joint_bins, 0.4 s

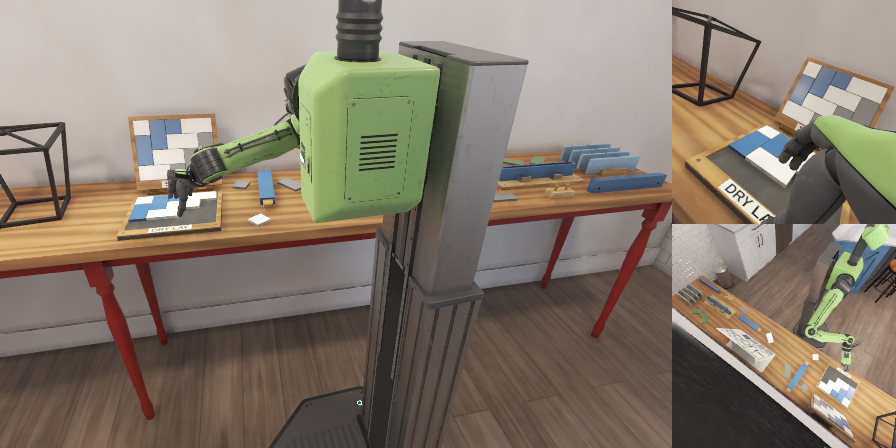R joints -22 60 122 -85 113, 398 -477 109, 35 -15 -93, 23 -95 24, 64, tips 15 7 125, 23 86 125, 6 87 125, -10 40 66. Torso joints 723. Base. Camera 253 587 628, -25 -83 -51, -96 28 2

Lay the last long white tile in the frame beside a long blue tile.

121 134 132 128 137 170 128 128 128 128 128 128 128 128 128 128 128 128 128 97 128 129
